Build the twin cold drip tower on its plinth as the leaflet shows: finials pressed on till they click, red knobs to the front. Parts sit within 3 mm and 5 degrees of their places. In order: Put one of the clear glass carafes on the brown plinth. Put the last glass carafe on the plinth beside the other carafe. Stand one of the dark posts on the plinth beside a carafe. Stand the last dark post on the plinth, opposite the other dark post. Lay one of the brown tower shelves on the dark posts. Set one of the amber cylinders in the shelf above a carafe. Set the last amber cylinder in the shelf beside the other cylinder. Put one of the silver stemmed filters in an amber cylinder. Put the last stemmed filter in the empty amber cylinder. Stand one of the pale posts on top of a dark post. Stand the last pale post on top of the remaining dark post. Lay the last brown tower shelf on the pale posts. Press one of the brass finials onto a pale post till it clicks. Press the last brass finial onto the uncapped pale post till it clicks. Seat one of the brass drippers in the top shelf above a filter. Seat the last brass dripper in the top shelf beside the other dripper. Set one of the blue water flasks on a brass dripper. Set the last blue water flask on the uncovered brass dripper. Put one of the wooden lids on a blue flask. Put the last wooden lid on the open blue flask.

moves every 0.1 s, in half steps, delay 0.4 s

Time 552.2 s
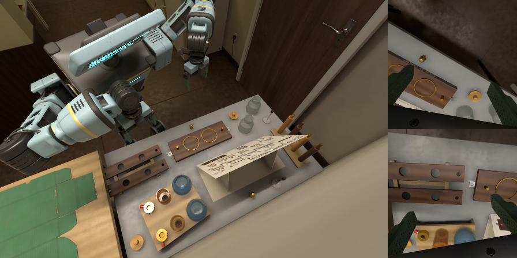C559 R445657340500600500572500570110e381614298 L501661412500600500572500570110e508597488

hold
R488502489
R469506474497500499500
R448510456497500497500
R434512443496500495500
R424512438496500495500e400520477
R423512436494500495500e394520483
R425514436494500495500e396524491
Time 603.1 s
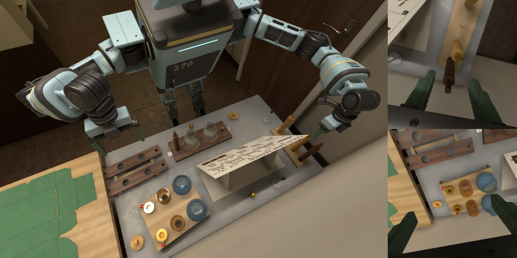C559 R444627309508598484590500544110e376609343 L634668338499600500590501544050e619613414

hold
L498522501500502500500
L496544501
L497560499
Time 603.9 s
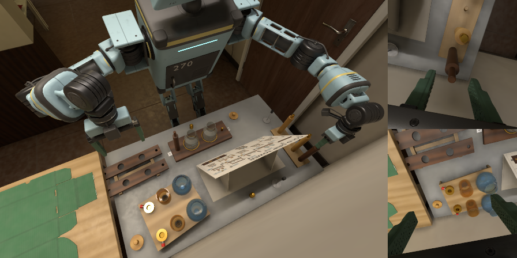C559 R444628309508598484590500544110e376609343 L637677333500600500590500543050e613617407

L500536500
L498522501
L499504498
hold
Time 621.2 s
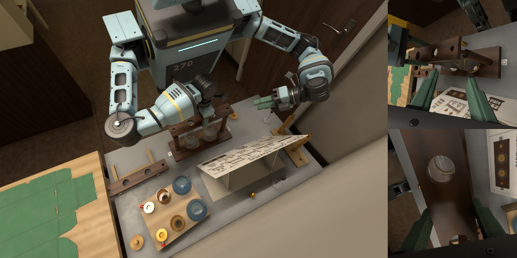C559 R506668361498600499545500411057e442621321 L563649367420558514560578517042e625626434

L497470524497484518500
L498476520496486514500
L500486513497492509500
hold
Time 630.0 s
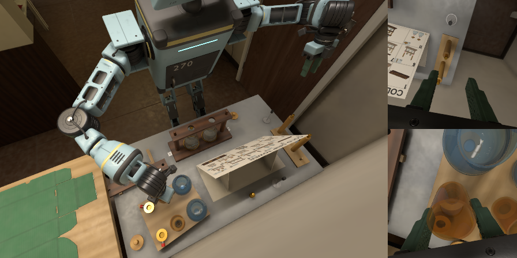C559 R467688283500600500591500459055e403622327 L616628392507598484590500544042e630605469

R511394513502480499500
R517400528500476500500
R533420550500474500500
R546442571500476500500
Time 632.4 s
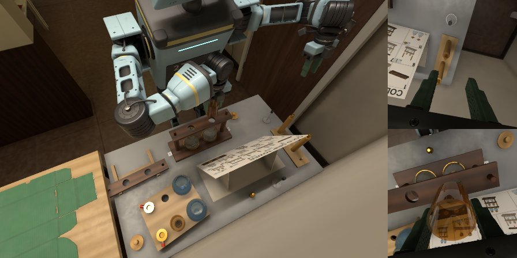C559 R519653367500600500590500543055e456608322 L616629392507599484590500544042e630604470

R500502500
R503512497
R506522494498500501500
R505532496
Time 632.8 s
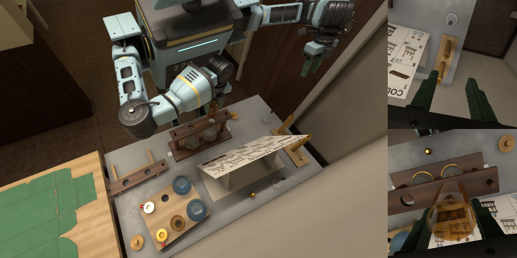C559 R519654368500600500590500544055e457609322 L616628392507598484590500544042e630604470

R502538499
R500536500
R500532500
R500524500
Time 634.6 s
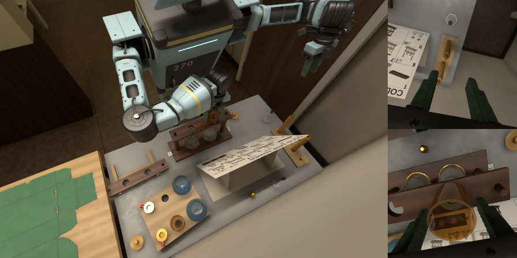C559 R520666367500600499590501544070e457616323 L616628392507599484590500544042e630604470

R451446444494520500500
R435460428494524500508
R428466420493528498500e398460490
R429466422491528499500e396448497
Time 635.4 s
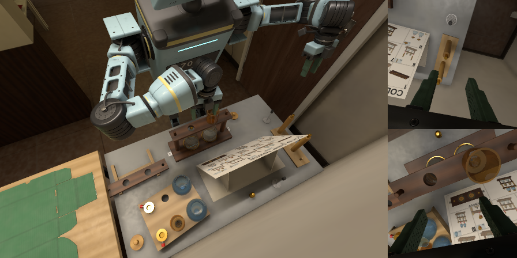C559 R505646349501600493597501524078e433600319 L616629392507599484590500544042e630604470

R439488408492532501500
R449502405490534501500
R460524401490532503500
R473540402490532503500
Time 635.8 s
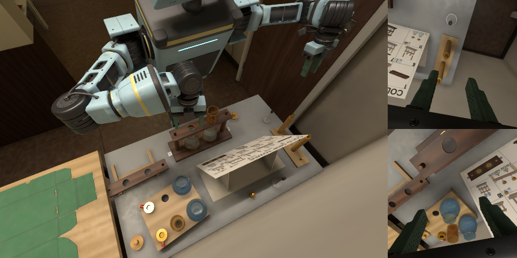C559 R490640332499599487600501503078e413597322 L616629392507599484590500544042e630604470

R487556407491530505500
R499566410491530505500e522520491
R506570412491528505500
R506570414490528503500
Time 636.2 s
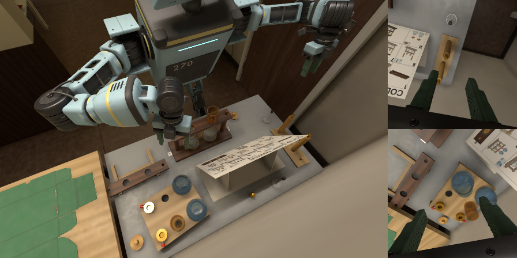C559 R480642311495598482598501479078e406600324 L616628392507598484590500544042e630604470

R507570416490528503500
R505572417491526505500
R507572416491526505500
R509572415490526503500
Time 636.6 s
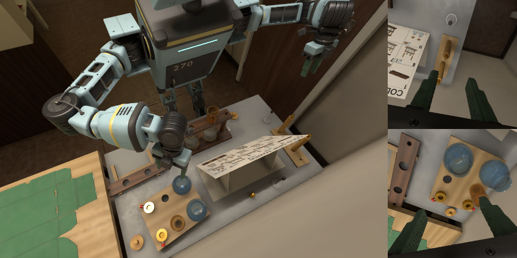C559 R479655291487597478591503458078e412606322 L616629392507598484590500544042e630604470

R509572417490526503500
R508570420490526503500
R506558433492522502500
R505544450494516502500
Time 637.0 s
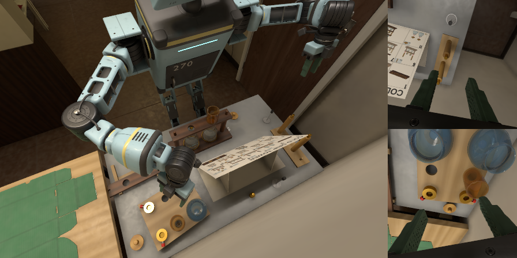C559 R480670273479595476580503440078e423612320 L616628392507598484590500544042e630604469

R507524475496508501500
hold
R504502501
hold
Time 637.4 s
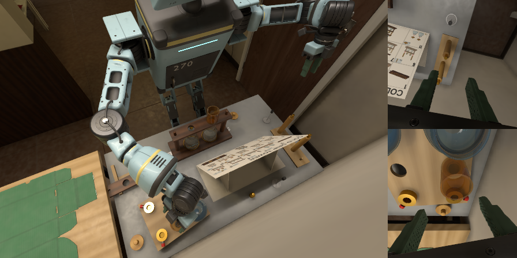C559 R480683257472593476568501426078e439619320 L616629392507599484590500544042e630604469

hold
hold
R504500499
hold
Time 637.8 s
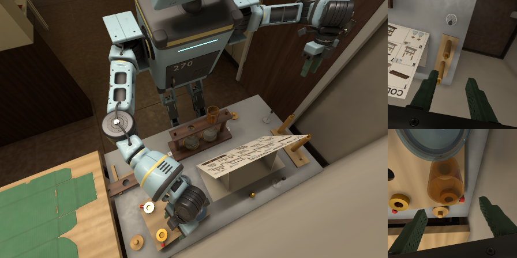C559 R481685255472593476566500425078e440619320 L616628392507598484590500544042e630604470

hold
hold
R501516508
R498534513500502500500
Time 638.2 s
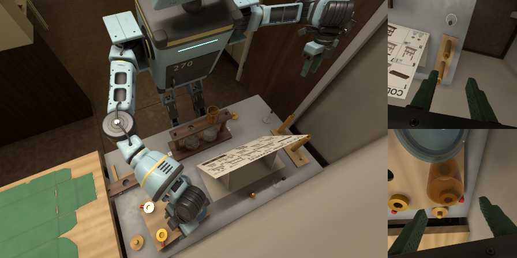C559 R481686255472593475566500425078e441619320 L616629392507599484590500544042e630604470

R497548511
R499546503
R501542502
R502532499
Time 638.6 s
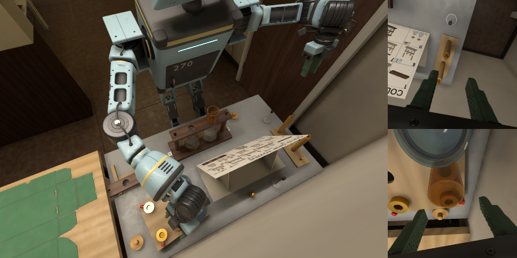C559 R481689257471593476566500425078e440621320 L616629392507599484590500544042e630604470

R500518500
R500504500
hold
R500500500500500500460
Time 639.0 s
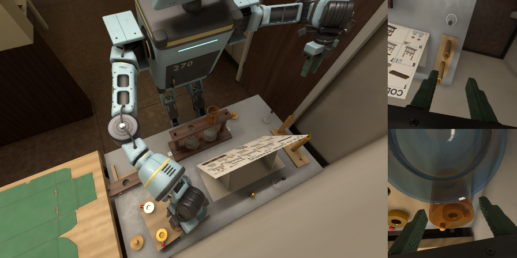C559 R481698257471593476565500424078e443626322 L616629392507599484590500544042e630604470

R500500500500500500460
R500500500500500500460
R500500500500500500460
R500500500500500500490
R500500500500500500490
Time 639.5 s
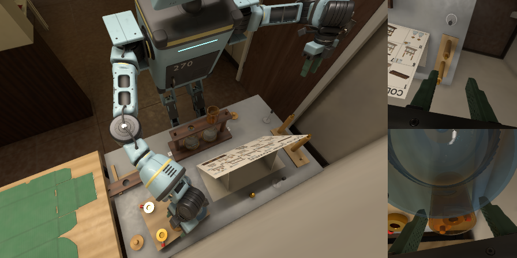C559 R481699257471593476565500424069e443626322 L616628392507598484590500544042e630604470

R500500500500500500490
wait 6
R498500501
hold
hold
hold
R500480500
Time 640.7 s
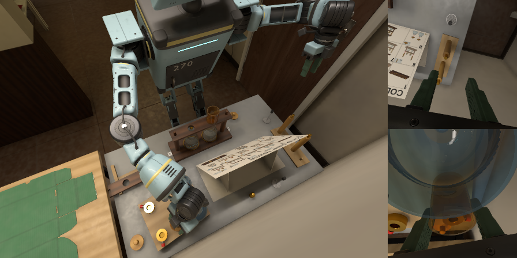C559 R481699257472593476565500424055e443626322 L616629392507599484590500544042e630604470

R500458500
R499446498
R498446501
R500438500
R502434499
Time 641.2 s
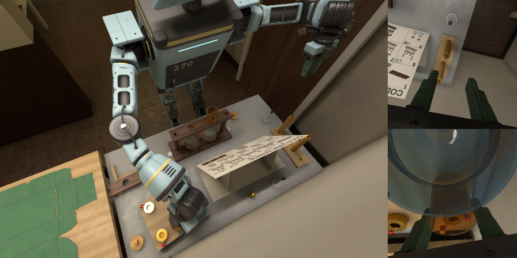C559 R481696257472593476565500424055e441624321 L616629392507599484590500544042e630604470

R500438500
R500452500
R500472500500500500500
hold
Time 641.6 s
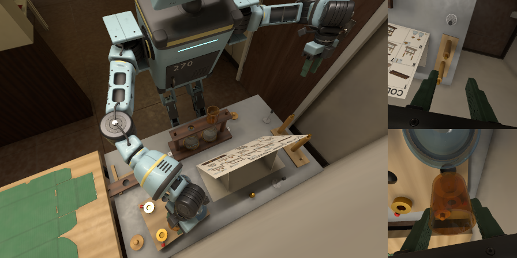C559 R481683257472593476566500424055e438617320 L616629392507599484590500544042e630604470

hold
hold
B499501496
B496504484
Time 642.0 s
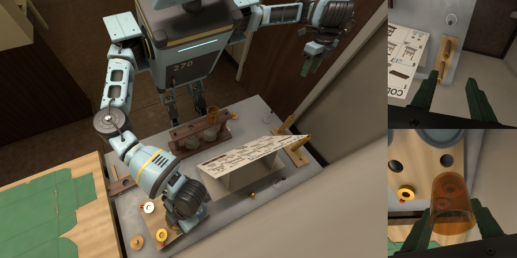C559 R481675257472593475565500424055e437614319 L616629392507599484590500544042e630604470

B492509467
B488515451
B485518440
B484519434
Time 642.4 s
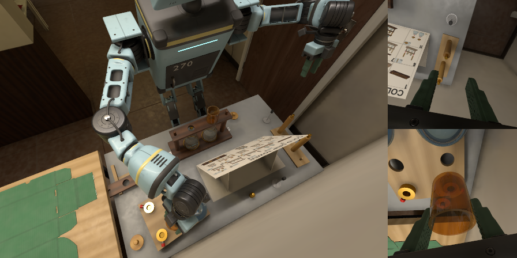C559 R478675258471593476564500423055e435614321 L615629390507599484591500542042e631604468

B484519435
B485518439
R502500499 B487515449
B491510463
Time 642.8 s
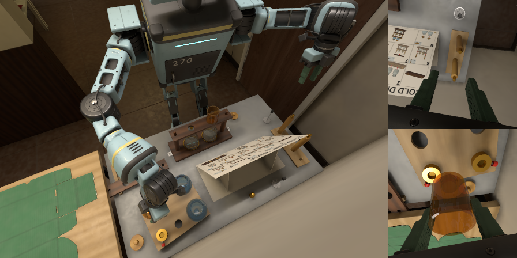C559 R451675270467593481550500414055e419614339 L609628378504599483596500526042e637604451

B496505481
hold
R499502498
hold
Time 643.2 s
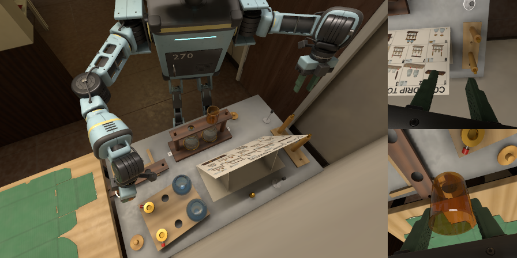C559 R429674286465593486536500407055e408614359 L601628368502599483599500511042e641604435

hold
hold
hold
R503498503500498500500
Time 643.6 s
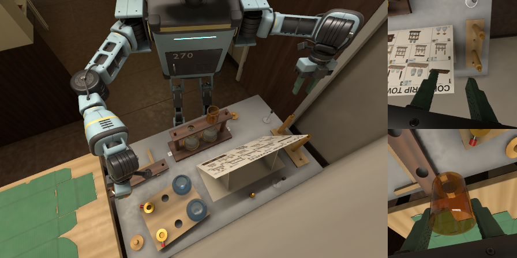C559 R428675286465593487536500407055e408614359 L600629366502599483599500510042e641604434

R517484520500488500500
R533468538500476500500
R549456556500464500500
R560448565500458500500
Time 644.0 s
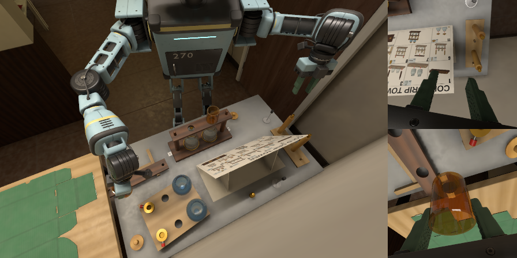C559 R428675286465593487536500407055e407614359 L600629366502599483599500510042e641604434

R564444570502454499500
R565444572502454499500
R565446572502454499500
R567444571500454500500
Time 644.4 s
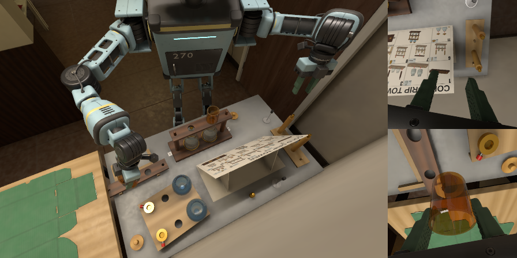C559 R438666297469592478558500418055e398610363 L600628367502599483599500510042e641604434

R565444572502454499500
R567444573502454499500
R570444574502454499500
R570448576500452500500
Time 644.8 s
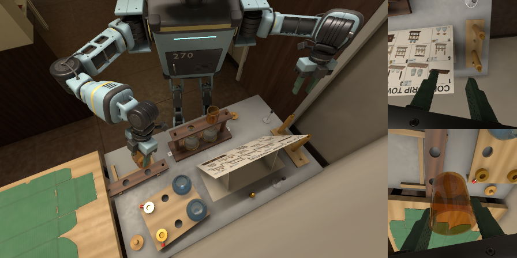C559 R451654313478592469582500442055e394604365 L600629367502599483599500510042e641604434

R571460578500450500500
R574476581502448499500
R577498583502446499500
R575518583500444500500e533502485
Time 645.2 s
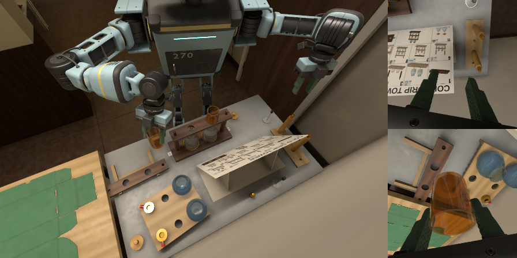C559 R465643329490593463596500474055e395599365 L600629367502599483599500510042e641604434

R569540579500446500500e535514485
R562552570502452499500e537524484
R552554559502460499500
R537540543500472500500
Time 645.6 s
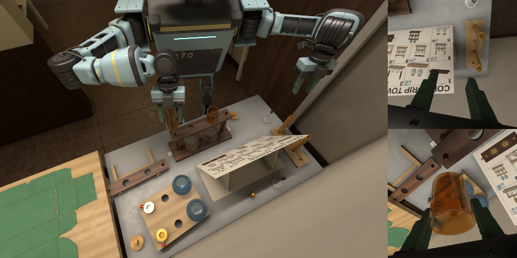C559 R481642347505593463599500513055e401598362 L600629367502599483599500510042e641604434

R520524523500484500500
hold
R500500500
hold
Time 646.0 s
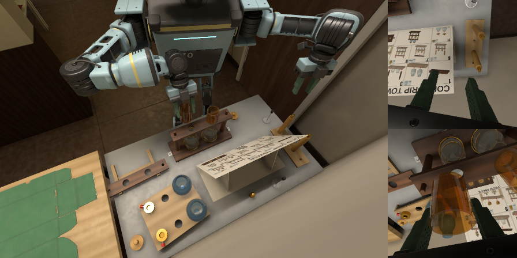C559 R492652359515593466591501542055e408603359 L601629367502599483599500510042e641604434

R501500497
R509502482
R517504467
R517510467
R510518478
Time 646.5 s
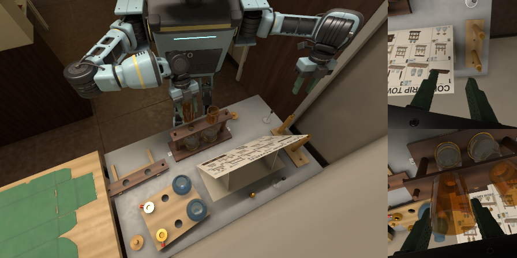C559 R493653360516593466590500544055e409604359 L600628367502598483599500510042e641604434

R505528490
R501536497
R500536500
R500532500
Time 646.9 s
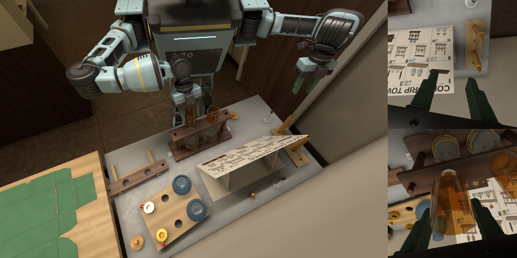C559 R496655354516593467590500544055e411605358 L601629367502599483599500510042e641604434

R500524500
R501518502
R500508500
hold
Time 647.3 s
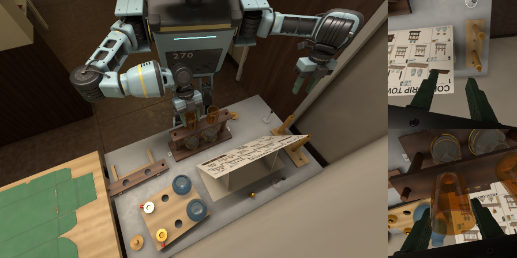C559 R496662353516593466590500544055e411610358 L600629367502599483599500510042e641604434

hold
R500502500500500500515
R500500500
hold
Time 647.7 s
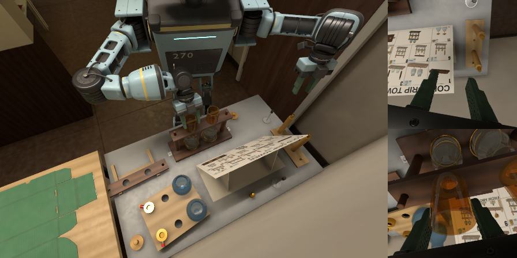C559 R496665354516593466590500544055e411611358 L600628367502598483599500510042e641604434

hold
hold
hold
R500474500 L512510486507478508500
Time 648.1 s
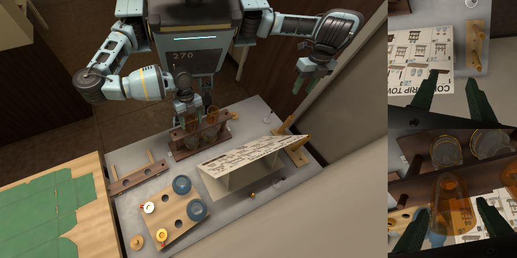C559 R496665354516593466590501544070e411611358 L600629367502599483599500510042e641604434

R496446501 L524522471516456518500
R483432499500502500500 L530530463520444523500
R463436497503504501500 L532530461520442523500
R434450496504508501500 L529528459520440523500
R410464495507510502500 L529526459520440523500
